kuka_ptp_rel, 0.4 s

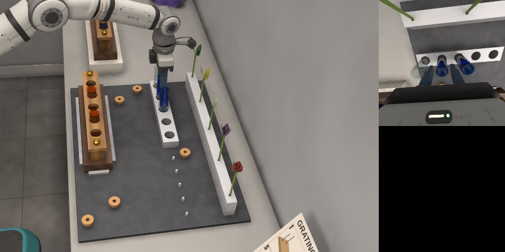R joints -19 59 57 0 64 19, 736 227 121, 0 0 -100, -1 -100 0, 41. Torso joints 562. Base. Camera 480 -999 1154, 21 68 -70, 98 -20 9

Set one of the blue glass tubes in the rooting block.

PTP_REL {A1 0.06, A2 0.14, A3 0.07, A4 0.00, A5 -0.16, A6 -0.56}
GRIP(35.3)
